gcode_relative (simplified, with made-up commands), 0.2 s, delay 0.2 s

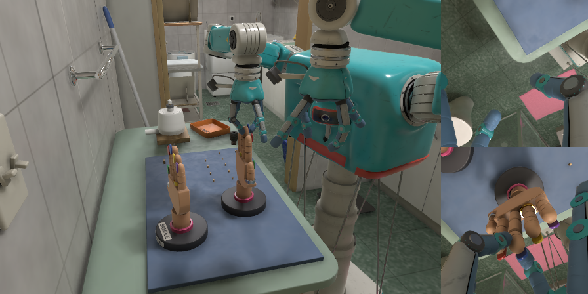R 407 52 242, 0 2 -100, -100 -4 0, 10, tips 0 -12 122, 81 0 120, 0 11 122, -76 0 122. L 398 302 309, 0 0 -100, 2 -100 0, 47, tips 0 30 123, 95 0 110, 0 -30 123, -95 0 110. Base. Camera 767 699 526, -37 -83 -41, -91 41 -1

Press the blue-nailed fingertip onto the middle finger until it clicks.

T1 G91 G1 X0.4 Y1.8 Z-6.0 A0.0 B0.0 C0.0 S0.2
T2 G91 G1 X0.0 Y0.0 Z0.0 A0.0 B0.0 C0.0 S46.8
